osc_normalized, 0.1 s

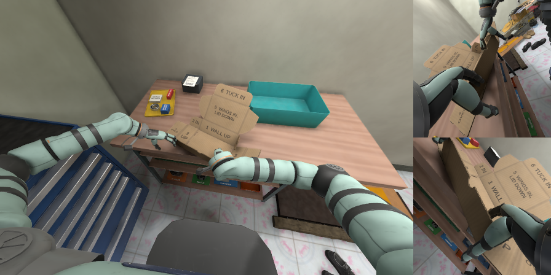R 416 2 814, 0 0 -100, 100 5 0, 81, tips 13 -11 103, 18 89 104, 4 87 105. L 465 240 842, 1 -18 -98, -31 93 -17, 60, tips 12 -3 104, 18 -76 106, 3 -76 105. Base. Head 6 46. Camera 132 10 1369, 60 8 -79, 11 -99 -1

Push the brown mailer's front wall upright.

[0.000, 0.000, 0.000, 0.000, 0.000, 0.000, -0.75, 0.000, 0.000, 0.000, 0.000, 0.000, 0.000, 0.000, 0.000, 0.000, 0.063, 0.043, -0.006, 0.004, 0.066, 0.172, -0.49, 0.000, 0.000, 0.000, 0.000, 0.000, 0.000, 0.000, 0.000, 0.000, 0.000, 0.000, 0.000, 0.000, 0.000]
